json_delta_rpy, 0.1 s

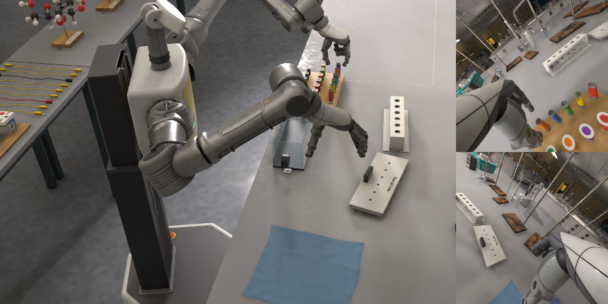R 521 -498 303, 0 0 -100, 100 0 0, 104, tips 9 -10 133, 25 112 135, 7 113 135, -11 113 131. L 651 254 109, 0 0 -100, -96 29 0, 28, tips 13 -19 134, 16 -79 136, 6 -47 80, -11 -44 71. Base. Camera 331 -1611 1184, -5 79 -61, 100 -1 -9

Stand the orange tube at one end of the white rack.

{"left": {"grip": 0.18, "thumb": {"thumb_x": 0.5, "thumb_y": -1.9, "thumb_z": 0.0}, "index": {"index_x": 0.2, "index_y": 1.0, "index_z": -0.4}}}
